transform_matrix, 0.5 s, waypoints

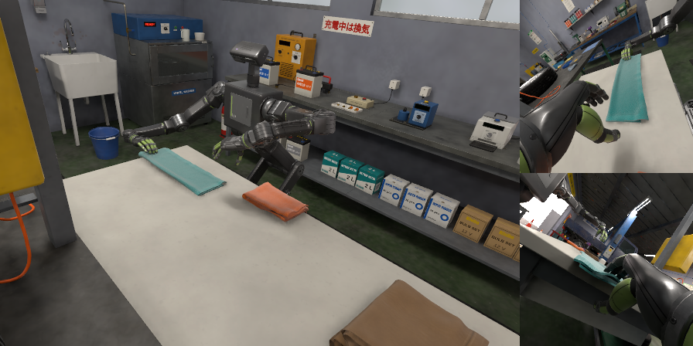R 482 -241 788, -2 79 -61, 0 61 79, 60, tips 15 10 124, 21 85 126, 4 85 126, -13 85 122, -28 87 109. L 434 297 966, -3 -31 -95, -46 85 -26, 67, tips 15 -6 124, 21 -88 125, 4 -88 125, -13 -88 122, -27 -87 110. Base. Camera 1216 1193 1549, -65 -59 -47, -70 71 8
right matrix: -1.000 0.004 -0.019 0.482 -0.013 0.614 0.789 -0.241 0.015 0.789 -0.614 0.788; gripper: 0.060; thumb: 0.015 0.010 0.124; index: 0.021 0.085 0.126; middle: 0.004 0.085 0.126; ring: -0.013 0.085 0.122; little: -0.028 0.087 0.109
left matrix: -0.888 -0.459 -0.028 0.434 -0.430 0.850 -0.305 0.297 0.164 -0.259 -0.952 0.966; gripper: 0.067; thumb: 0.015 -0.006 0.124; index: 0.021 -0.088 0.125; middle: 0.004 -0.088 0.125; ring: -0.013 -0.088 0.122; little: -0.027 -0.087 0.110
base: 0.000 0.000 0.000

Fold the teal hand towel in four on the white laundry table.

right matrix: -1.000 0.004 -0.020 0.482 -0.013 0.616 0.788 -0.241 0.015 0.788 -0.616 0.791; gripper: 0.036; thumb: 0.016 0.030 0.123; index: 0.021 0.074 0.125; middle: 0.004 0.077 0.125; ring: -0.013 0.076 0.122; little: -0.028 0.078 0.110
left matrix: -0.888 -0.459 -0.029 0.435 -0.430 0.850 -0.305 0.297 0.164 -0.258 -0.952 0.966; gripper: 0.068; thumb: 0.015 -0.005 0.124; index: 0.021 -0.087 0.125; little: -0.028 -0.091 0.108
